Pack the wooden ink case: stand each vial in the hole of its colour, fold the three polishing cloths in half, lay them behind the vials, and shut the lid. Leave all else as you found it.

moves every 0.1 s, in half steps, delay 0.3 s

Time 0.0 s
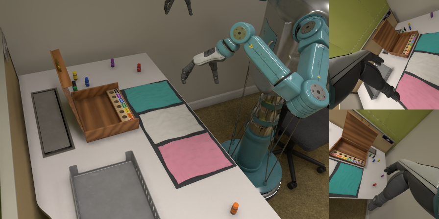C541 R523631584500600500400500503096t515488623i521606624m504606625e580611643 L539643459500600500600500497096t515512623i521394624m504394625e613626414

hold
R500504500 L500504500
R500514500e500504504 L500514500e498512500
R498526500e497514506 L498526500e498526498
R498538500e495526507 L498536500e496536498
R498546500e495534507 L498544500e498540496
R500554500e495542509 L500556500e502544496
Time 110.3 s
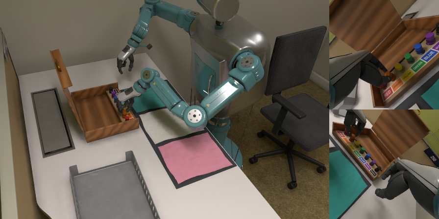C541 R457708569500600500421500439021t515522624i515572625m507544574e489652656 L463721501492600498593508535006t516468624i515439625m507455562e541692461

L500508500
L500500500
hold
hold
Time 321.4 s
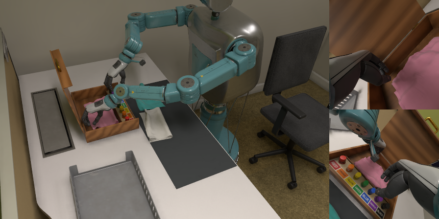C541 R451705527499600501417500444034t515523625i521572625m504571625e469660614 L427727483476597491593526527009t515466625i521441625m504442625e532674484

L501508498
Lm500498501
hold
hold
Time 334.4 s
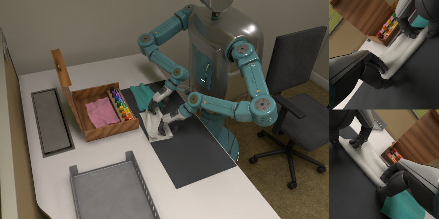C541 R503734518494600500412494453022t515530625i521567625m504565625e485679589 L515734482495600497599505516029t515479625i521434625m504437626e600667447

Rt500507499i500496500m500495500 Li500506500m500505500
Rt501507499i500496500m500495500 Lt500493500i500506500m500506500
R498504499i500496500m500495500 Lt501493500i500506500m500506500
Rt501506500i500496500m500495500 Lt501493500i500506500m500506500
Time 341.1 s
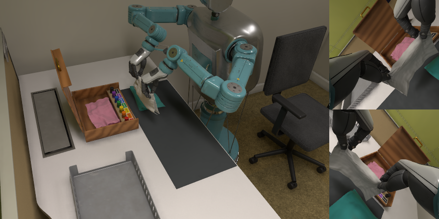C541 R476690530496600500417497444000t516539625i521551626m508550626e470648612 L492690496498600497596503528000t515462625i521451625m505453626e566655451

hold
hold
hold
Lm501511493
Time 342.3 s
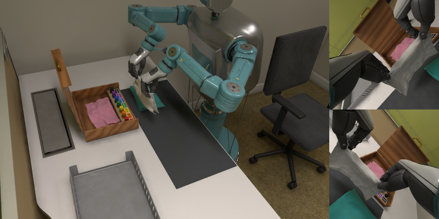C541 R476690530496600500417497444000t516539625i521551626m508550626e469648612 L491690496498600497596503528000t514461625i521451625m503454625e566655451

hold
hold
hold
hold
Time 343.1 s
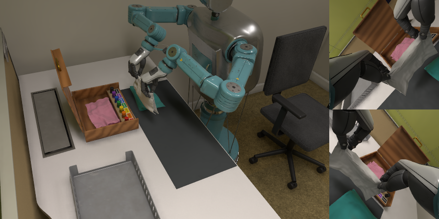C541 R476690530496600500417497444000t516539625i521551626m508550626e469648612 L491690496498600497596503528000t514461625i521451625m503454625e566655451

R471496506 L471496506499498502500
R462496507 L462496507
R460496506499500502500 L462496507
R460496508 L462496507
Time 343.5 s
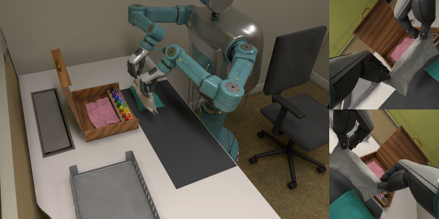C541 R474689530496600500417497444000t516539625i521551626m508550626e469648613 L489690496498600497596503528000t514461625i521451625m503454625e565655452

R460498508 L460496508499500502500
R460498508 L460496506
R462496507497498501500 L460496506499500502500
R461496504 L463496505
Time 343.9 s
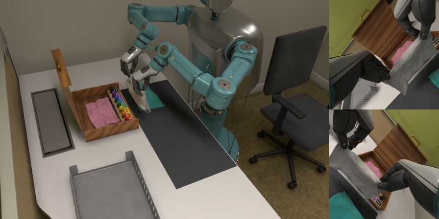C541 R465689532495600500417496444000t516539625i521551626m508550626e468648616 L481689498497600497596503529000t514461625i521451625m503454625e558654455

R459498504 L461496504499500502500e476492516
R460498502 L460498502499500504500e478492516
R460498500499500502500 L460500500
R461498498 L461500498
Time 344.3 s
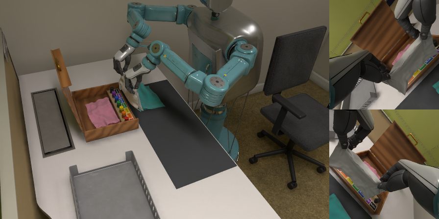C541 R457688533495600499418495443000t516539625i521551626m508550626e468648620 L473688499496600497596504529000t514461625i521451625m503454625e552654458

R461500496497500501500 L462500494499500502500
R460500494497500503500 L461500492499500504500
R461500492 L463500492
R461502492 L463500492499500504500
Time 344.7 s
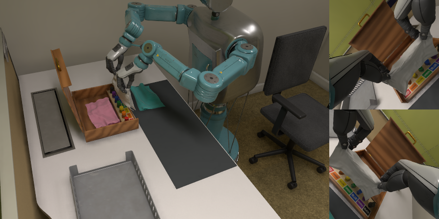C541 R447688533494600498418494443000t516539625i521551626m508550626e468649621 L463688499495600496596506529000t514461625i521451625m503454625e546653463

R461502492497500501500 L461500492
R461502492497500503500 L461502490499500504500
R463502491 L461502490499500504500
R463504491499500504500 L463506491499500504500
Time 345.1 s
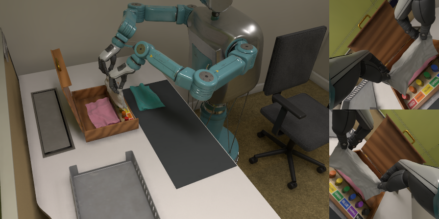C541 R440688531493600497418493443000t516539625i521551626m508550626e468649620 L456688497493600495595508529000t514461625i521451625m503454625e543654465

R463508491498500506500 L464508489498500506500
R464514489496500505500 L464512489498502506500
R466518487496500505500 L466516487498500506500
R468520488496500505500 L469520486498500508500e491506510
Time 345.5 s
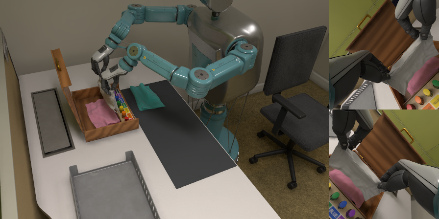C541 R431688529491599496418490444000t516539625i521551626m508550626e468650618 L448689495491599495595510529000t514461625i521451625m503454625e540654469

R470522489496500507500 L471522487498500508500
R473522487496500507500 L473524487498500508500
R473522487496500507500 L473524487498500508500
R471522487494500506500 L471522485498500508500
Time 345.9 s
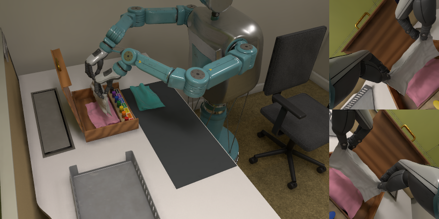C541 R424692526487599493419486444000t516539625i521551626m508549626e469652615 L440692492486599493595515528000t514461625i521451625m503454625e537656472

R471522487494500506500 L471520485497500510500
R471520487496500507500 L471520485497500510500
R469518486495498509500 L469518484497500510500
R467516483493498510500 L467516483497500510500
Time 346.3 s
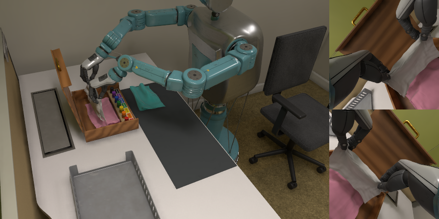C541 R418697523483598490419480444000t516539625i521551626m508549626e469655612 L434697490481598492594520528000t514461625i521451625m503454625e535659475

R467514485493500510500 L467514485497502510500
R469512486493500508500 L469512484496502511500
R471512487495500509500 L471510485496500511500
R476510488496500507500 L476510488498500508500
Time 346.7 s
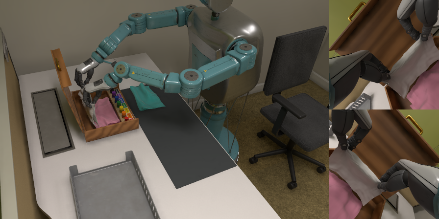C541 R410701520476596485421472445000t516539625i521551625m508549626e471659607 L426701486474596490592528527000t514461625i521451625m503454625e532662479

R482508492496500505500 L482508490498500506500
R489502496 L491504495
R496500499
hold
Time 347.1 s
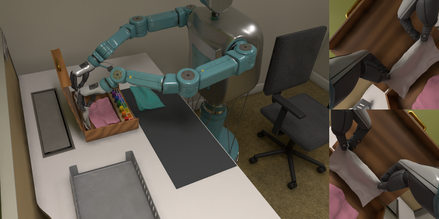C541 R405703517471594482423466446000t516539625i521551625m508549626e473661603 L421703483468594488591534526000t514461625i521451625m503454625e530664483

L500500500
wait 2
R503512503501502496500 L503510503503500497500
R507522504504502493500 L507522504504500493500
R511524506507500492500 L510524507503500490500
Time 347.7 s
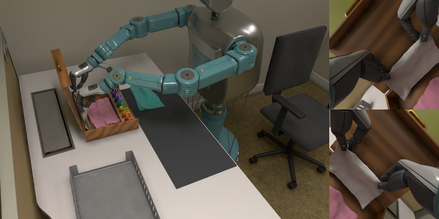C541 R404703517471594482423466446000t516539625i521551625m508549626e473661602 L420703483468594488590534526000t514461625i521451625m503454625e530664483

R515518507507500492500 L514518509503500490500
R518514510505500491500 L518514510504500489500
R520512510506500489500 L518512510504500489500
R520510510507500490500 L520510510504500489500e504492493
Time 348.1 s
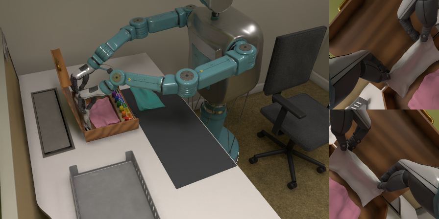C541 R406707518475596485421471446000t516539625i521551625m508549626e473662602 L422707484473596490592529527000t514461625i521451625m503454625e530665484

R520510510507500492500 L520510508504500489500
R520510508507500492500 L520508508504500489500
R520512510506500489500 L520512510504500489500
R518512508506500489500 L518512510503500490500
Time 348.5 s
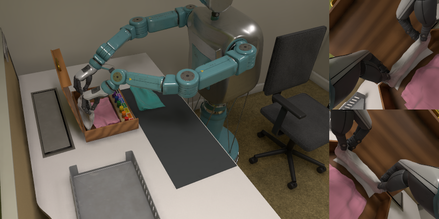C541 R411710520482598490419479445000t516539625i521551625m508549626e473662603 L427710486481598493594521527000t514461625i521451625m503454625e530665483

R517514507507500492500 L516514509503500490500
R515514507507500492500 L515514507504500489500
R515516507507500490500 L515516507504500489500
R515516507506500489500 L515516507504500489500
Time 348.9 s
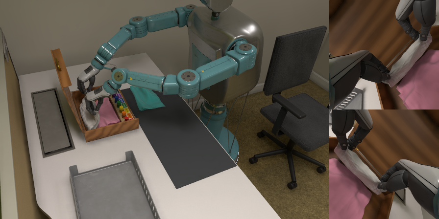C541 R415712522489599494418487444000t516539625i521551626m508550626e472662605 L431712489488599495595513528000t514461625i521451625m503454625e531665482

R515516507505500491500 L514516509504500489500
R515516507507500492500 L514516509504500489500
R515516507507500490500 L515516507503500490500
R515516505507500490500 L515518507503500490500
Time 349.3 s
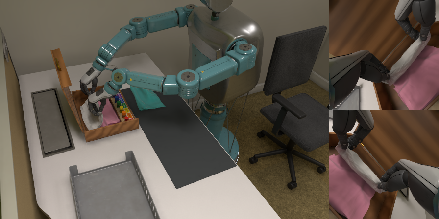C541 R419716524496600499417496444000t516539625i521551626m508550626e472663604 L435716490497600498596503528000t514461625i521451625m503453625e531665483

R515516507505500491500 L515518507502500488500
R514518509505500491500 L514518509502500488500
R514518509507500492500 L516518509504500489500
R517520505507500492500 L517520507503500490500
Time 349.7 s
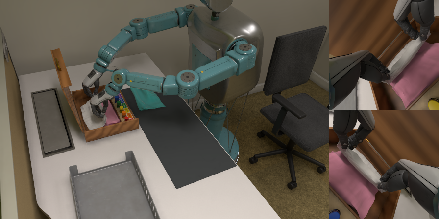C541 R422719525503600504417504444000t516539625i521551626m508550626e473663603 L438719492504600500596496528000t514461625i521451625m503453625e531666483

R517520507507502492500 L517520507503500490500
R517520507507502490500 L517520507504500489500
R517518507506500489500 L517518507504500489500
R515516505505498491500 L515516507503500490500
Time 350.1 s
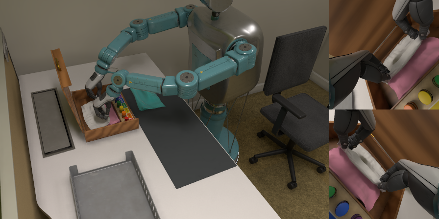C541 R425723527509599508418512444000t516539625i521551626m508550626e473664602 L441723494512599502595488528000t514461625i521451625m503453625e530667484

R513514506504500493500 L510514507502500492500
R507508504 L507508504
hold
hold
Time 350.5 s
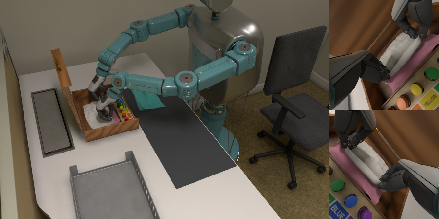C541 R429727529516598512419520445000t516539625i521551626m508550626e474666601 L445727496520598504594480527000t514461625i521450625m503453625e530669486

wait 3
R506500502 L504500501
R510500503 L510500503
R511500506 L511502506
R511500506502500501500 L511502506
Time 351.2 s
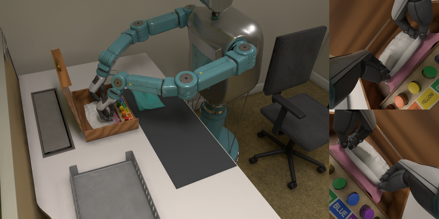C541 R429728529516598513419521445000t516539625i521551626m508550626e474666601 L445728496520598505594479527000t514461625i521450625m503453625e530669486

R511502506 L511500504
R511500504 L511500504
R507500504
hold
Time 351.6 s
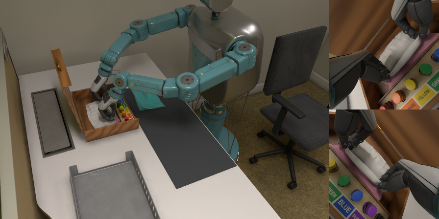C541 R432728530516598513419520446000t516539625i521551626m508550626e473666604 L447728497520598504594480528000t514461625i521450625m503453625e531670483

hold
hold
Rt503532485i498482491m497489494 Lt504469485i497519490m502508495
Rt501515493i499497498m497499497 Lt503485493i499502498m501497498
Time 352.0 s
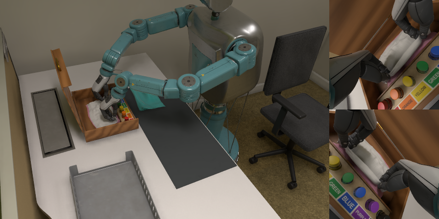C541 R433728531516598513419521446000t516539625i521551626m508550626e473666605 L449728497520598504594479527000t514461625i521450625m503453625e532670482

Rt500495498i500511500m497512499 Lt501505498i499489500m501489499
Rt500488500i500513500m499513500 Lt500513500i499485500m500485500
Rt500485500i500514500m499516500 Lt500515501i500485500m501484501
Rt500490501i500507500m499508500 Lt500510501i500491500m500490501
Rt500497500i500502500 Lt500503500i500498500
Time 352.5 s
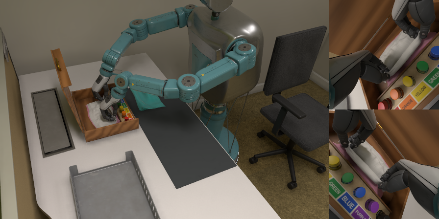C541 R433728531516598513419521446000t515540624i521555625m505553625e473666605 L449728497520598504594479528000t515460623i521446626m504448624e532670482

hold
Rm500499500
hold
Lm500501500
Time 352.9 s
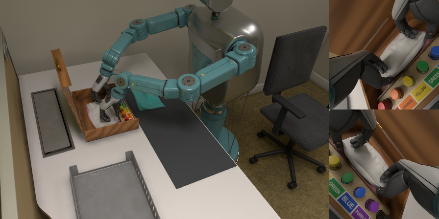C541 R433728531516598513419521446025t515527624i521567625m504567625e473666605 L449728497520598504594479527025t515473624i521433625m504433625e532670482

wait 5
R498486499497498503500 L498486499497500503500e500486494
R496472499496498505500 L498470499496500505500
R498458499494500506500 L498458499497500510500
R500454500493500508500e490488524 L501456503497500510500
R503454505493500510500 L503452503496500511500
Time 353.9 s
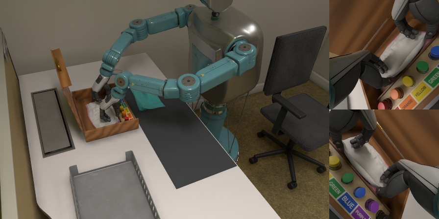C541 R433727531515598513419520445024t515527624i521566625m504566625e472666606 L449727497519598504594480528024t515473624i521434625m504434625e532669481

R505454506493500510500 L504452508496500511500
R506456506495500509500 L506456506497500510500
R506462506496500507500 L506462506498500508500
R505470506496500505500 L507472504498500508500
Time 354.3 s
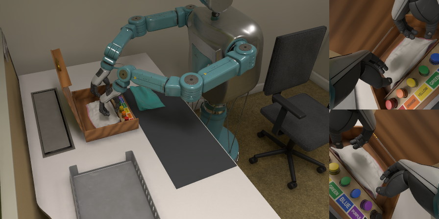C541 R433718531509599508418512444024t515527624i521566625m504566625e470663611 L448718497512599501595488528024t515473624i521434625m504434625e534665477

R505478506497500503500 L505480504498500506500
L501488503
hold
R500500500
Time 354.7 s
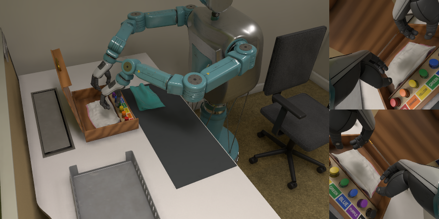C541 R433710532503600504417505444024t515527624i521566625m504566625e469659616 L450710498505600499596495528024t515473624i521434625m504434625e537663474

hold
R501498503t500497500i500502500m500503500 L502500501t500503500i500497500m500497500
R509500511t500496500i500504500m500504500 L512500510t500504500i500496500m500496500
R521500521 L521500519m500496500
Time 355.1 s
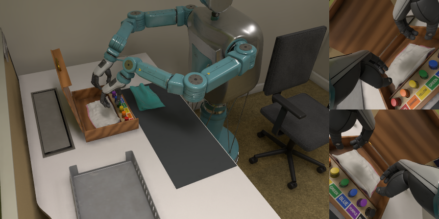C541 R434708532503600504417504444024t515527624i521566625m504566625e469659616 L450708499504600499596496528024t515473624i521434625m504434625e537662473

R532502531 L530502530e509498490
R539502542 L539502537503500499500e510498488
R548502548 L546500546e510500488
R554502555503500499500 L551502550
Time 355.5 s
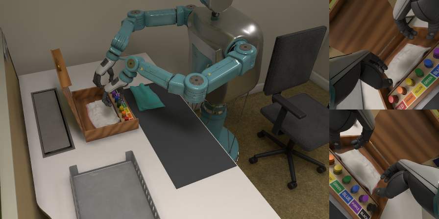C541 R438708536502600503417504444031t515524624i521570626m504570625e468659622 L454708503504600498596496528032t515477624i521430625m504430625e538662472

R556504555 L553504552501500498500
R557510553 L553510550
R557518551 L553516550501500496500
R558522550503500497500 L552522548
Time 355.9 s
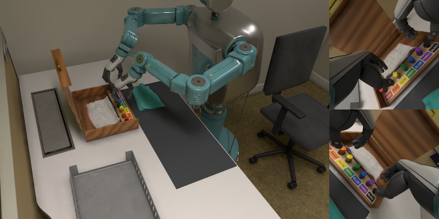C541 R447708546502600504417504444032t515523624i521570626m504570625e467659630 L463708511504600500596496528032t515477624i521430625m504429625e540663470

R555524546 L550526547e498512506
R550526541 L546530542
R540532532 L536534532499500497500
R529540522 L524540522
